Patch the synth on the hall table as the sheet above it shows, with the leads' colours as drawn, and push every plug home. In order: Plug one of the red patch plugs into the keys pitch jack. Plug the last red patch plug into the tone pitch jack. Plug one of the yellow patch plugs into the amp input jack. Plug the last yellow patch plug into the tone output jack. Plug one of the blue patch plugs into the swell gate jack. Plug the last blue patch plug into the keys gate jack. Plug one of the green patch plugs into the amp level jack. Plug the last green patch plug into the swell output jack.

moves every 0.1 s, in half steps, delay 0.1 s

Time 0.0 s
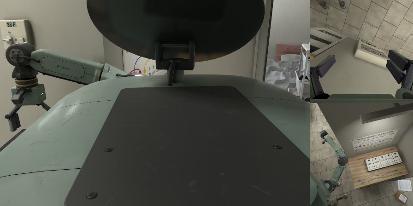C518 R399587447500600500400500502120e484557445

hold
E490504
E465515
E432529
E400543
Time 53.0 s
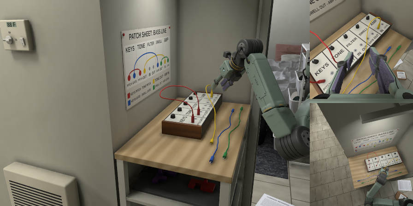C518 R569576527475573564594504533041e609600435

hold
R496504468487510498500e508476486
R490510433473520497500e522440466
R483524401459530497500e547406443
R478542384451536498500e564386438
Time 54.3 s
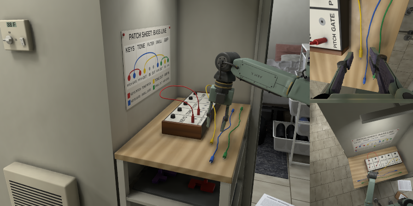C518 R557603483488599502594512468041e628563420

hold
R498500502500500500500
R498502502500500500480
R496516503
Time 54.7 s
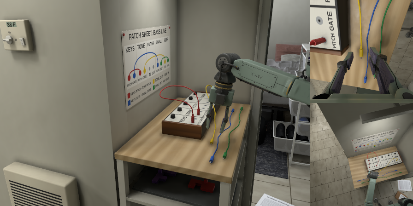C518 R556604482486599499593513466041e628563420

R492530503500502500500
R490540504
R490538502
R494532501
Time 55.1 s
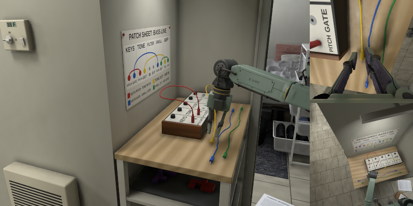C518 R555609483486599499593513466021e627565420

R496524501
R496514501
R494506501
R494502501
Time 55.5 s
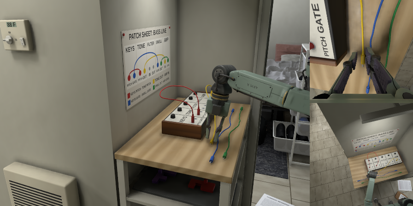C518 R554614483486599499593513465021e626568420

R492500501
R494502501
R496504503
R498508502
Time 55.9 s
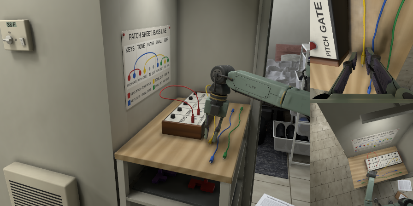C518 R552615483486599499593513466021e625568421

R498510500
R500508500
R500504500500500500479
hold
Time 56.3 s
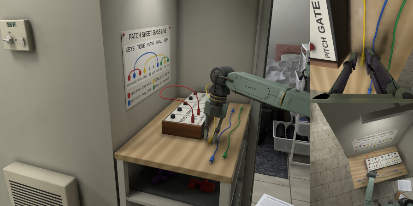C518 R552616483486599499593513465021e625569421

hold
hold
hold
hold
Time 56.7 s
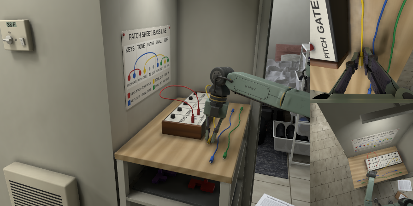C518 R552616483486599499593513465012e625569421

hold
hold
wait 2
R502486500
R504470501500498500500
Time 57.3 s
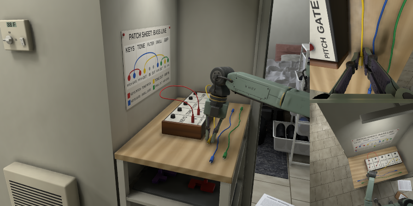C518 R552616483486599499593513465011e625569421

R507468503498478500500
R507476505496456501500
R507482507494440499500
R510478510494430499500
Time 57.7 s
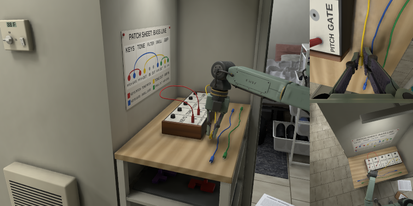C518 R553611484486599497596513475011e624564422

R515472514494426499500
R517466517496426499500
R524460522497426496500
R529452529500428498500
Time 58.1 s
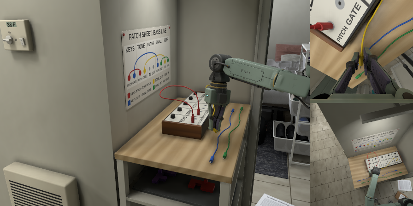C518 R556606486490599487596513523011e619555427

R540432542502430500500
R552416552506434501500
R559406561511452504500e507456517
R562404566514474508500e500482510
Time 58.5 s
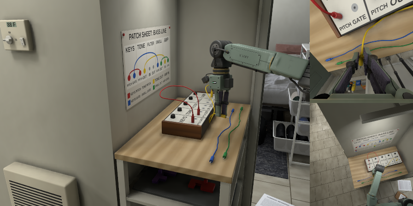C518 R564592495499599485569511571011e618544432

R563406568516498511500e499490506
R563404572519516515500e503486504
R563408572523534518500
R562408576530548521500
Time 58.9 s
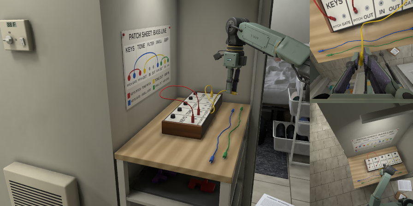C518 R577572509491600496564509577011e619539434

R555416574534556520500e497514494
R546428567535560516500e487528494
R539440562539562515500
R530450558543562513500
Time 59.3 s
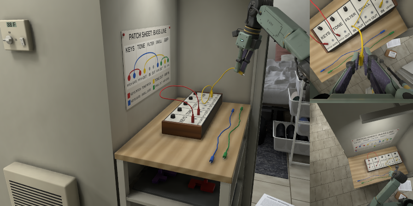C518 R589554524481595522586506550011e618541433

R521464553546562510500
R512478547550558506500
R497496541557552502500
R479516532560540498500
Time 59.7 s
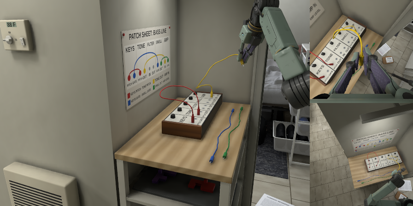C518 R594546535491581558599503511011e607559435

R454548518562522497500e513680492
R434572503560502496500e549690489
R421590487554482497500e575700497
R415598478546466498500
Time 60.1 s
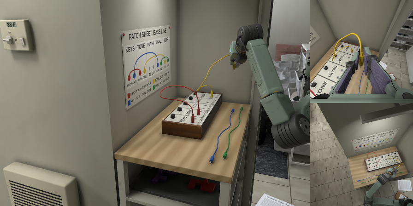C518 R586555539505549587600501494011e607595435

R412600471537454502500
R413598466531448503500
R413600465525444504500
R412600463523442504500
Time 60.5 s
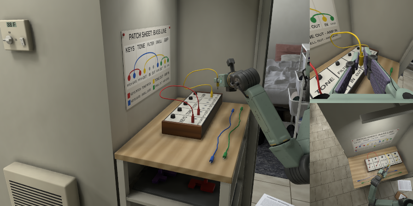C518 R568574534479521595598499522011e626632442

R429580468517450505500
R449560474511460504500
R471534485504476501500
R486514492
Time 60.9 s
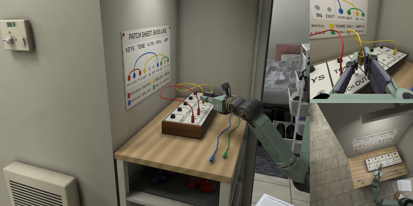C518 R555590528449507586586497551011e645655461

R497504496498498498500
hold
hold
hold
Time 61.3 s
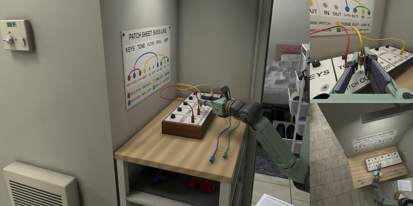C518 R552593527443507582582497557011e646656464

hold
hold
hold
R500506502
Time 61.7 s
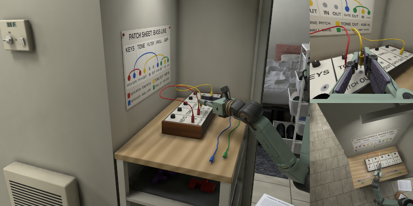C518 R552593527443507582582497557011e646656463

R500514502502500500500
R500516502
R500512500
R500510498
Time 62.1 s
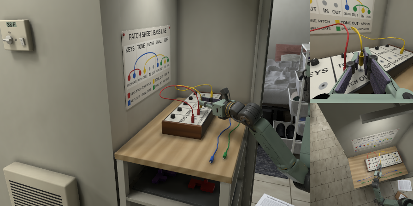C518 R552595527443506582582496557011e648658466

R500510498
R500510500
R500508502
R498512502500500498500
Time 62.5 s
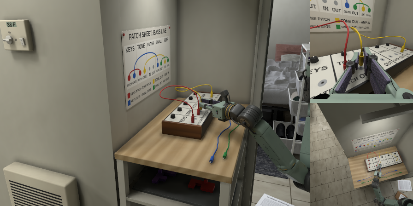C518 R552597527443506582582496557011e649659469

R498516502
R498518502497500496500
R496518503
R496518503
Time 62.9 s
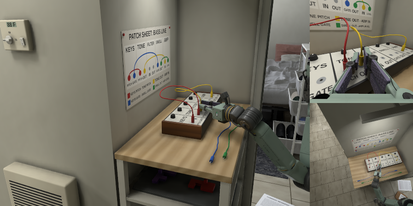C518 R552599527443506582582496557011e650660471

R496520503497502496500
hold
hold
R496518503495500495500
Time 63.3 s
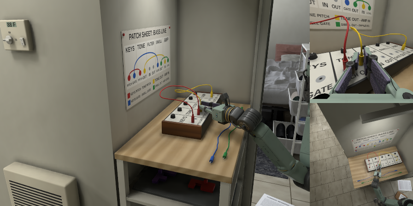C518 R552600527443506582582496557011e651661472

hold
hold
R496508503498500498500
R498502500498500500510
hold
